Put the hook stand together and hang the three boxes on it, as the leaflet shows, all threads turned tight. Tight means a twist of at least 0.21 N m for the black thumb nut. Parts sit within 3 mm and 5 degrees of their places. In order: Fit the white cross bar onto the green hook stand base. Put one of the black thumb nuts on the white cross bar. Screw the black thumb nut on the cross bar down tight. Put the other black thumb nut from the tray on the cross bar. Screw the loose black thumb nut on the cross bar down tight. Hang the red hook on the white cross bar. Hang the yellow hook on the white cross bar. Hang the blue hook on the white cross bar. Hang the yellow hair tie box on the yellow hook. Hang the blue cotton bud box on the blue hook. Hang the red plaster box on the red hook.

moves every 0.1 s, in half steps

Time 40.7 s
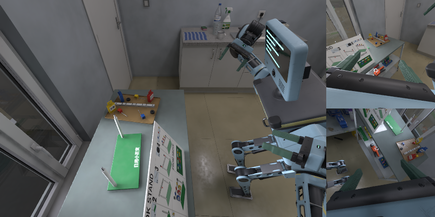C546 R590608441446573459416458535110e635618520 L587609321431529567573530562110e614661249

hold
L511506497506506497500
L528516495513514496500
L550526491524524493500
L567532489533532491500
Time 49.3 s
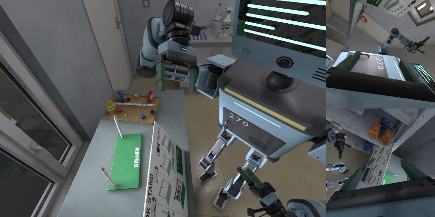C546 R509569331501573432422458453110e478587411 L579659313445473579483411458110e684671289

B522500541
B517500533
B513500524
B508500514
hold
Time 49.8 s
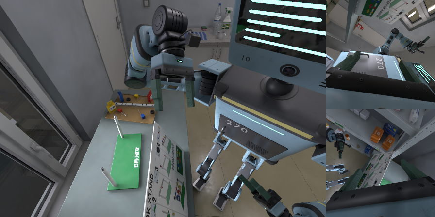C546 R507569316508573433427458446110e467587389 L579659305437473573488411456110e686671291

hold
hold
hold
hold
hold
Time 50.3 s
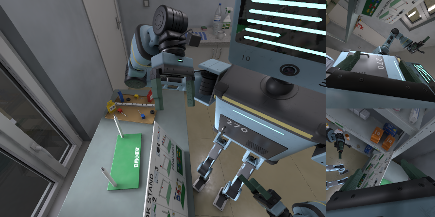C546 R508568317507573432427458446110e467587389 L579659306437473573488411456110e686671292

hold
R500496503
R488484511500502500500e502484520
R474472525501508499500e503474538
R451478550500514497500e503490564
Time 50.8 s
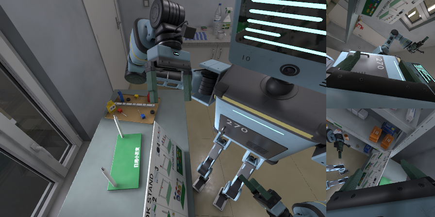C546 R504565321505574433424459449110e468584393 L579659306437473573488411456110e686671291

R430496575500518497500e503508599
R420514590502524496500e511522619
R418528597500528494500e518534624
R423540596502536493500e530540621
R428542596500542492488e544534624
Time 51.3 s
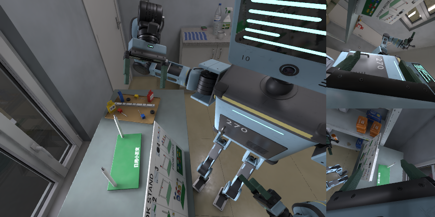C546 R484570343493574433413463469110e472591424 L579659306437473573488411456110e686671291

R431550596499548490500e559534626
R433554597499554490481e578524625
R435560598497562489500
R438562598495568489486
R441566598493570490500
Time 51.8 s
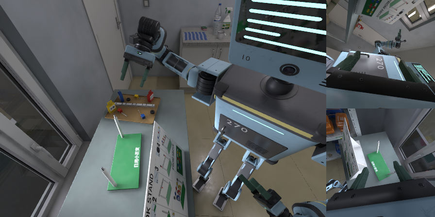C546 R464587372463574443407474527071e495597458 L579659306437473573488411456110e686671291

R444568601492574488486
R448570599490574490500e600504559
R450572598487574493486e589510545
R454576597487570495500
R457578597489568497491
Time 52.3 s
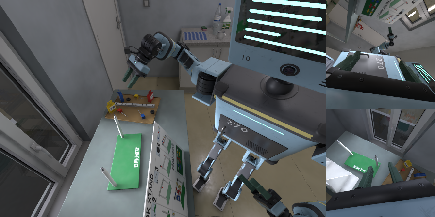C546 R450608400439573470445487582036e522599473 L579659306437473573488411456110e686671291

R460580597487564498500
R461584595489556500500e555510514
R464586593490550501500e542518509
R467586590493544501500e531518506
R468588588493536501500e525518503
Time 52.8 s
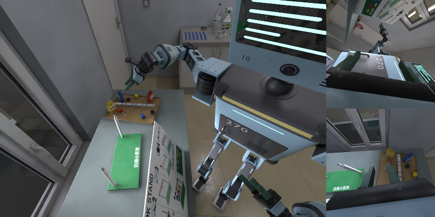C546 R440632425430572496490496599034e536601477 L579659306437473573488411456110e686671291

R470592584494530503500e521522502
R471594580496526501500e511528500
R473596576496520501500e507532499
R474592566499512501500
R478586552500506500500
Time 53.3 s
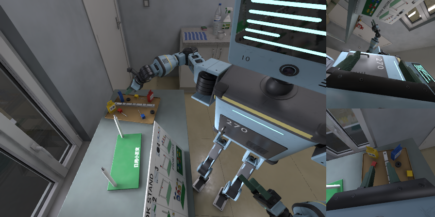C546 R433657445430571506509500600034e540608477 L579659306437473573488411456110e686671291

R479576539
R480566528
R481554515
R483542505
R489526500
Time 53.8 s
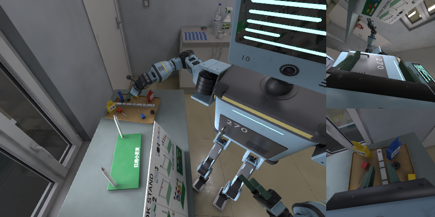C546 R428672450430571506509500600034e536613476 L579659306437473573488411456110e686671291

R494516500
R497508500
hold
hold
hold
R500516500e500518497
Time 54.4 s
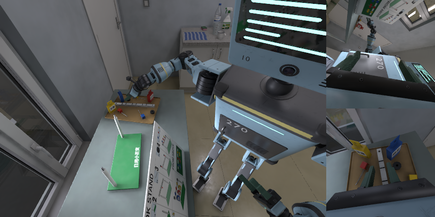C546 R427674450430571506509500600034e534614476 L579659306437473573488411456110e686671291

R497530500e496522496
R497534500
R499528499
R499518499
R500510500
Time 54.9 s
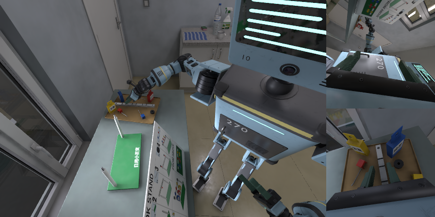C546 R427682450430571506509500600034e533619475 L579659306437473573488411456110e686671292

R501506501
hold
hold
hold
R493514501
R489530503501498501500
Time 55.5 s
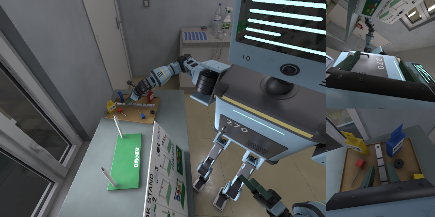C546 R426683450430571506509500600034e533620474 L579659306437473573488411456110e686671291

R487532501
R490526501
R492516500
R497510500
R499504501
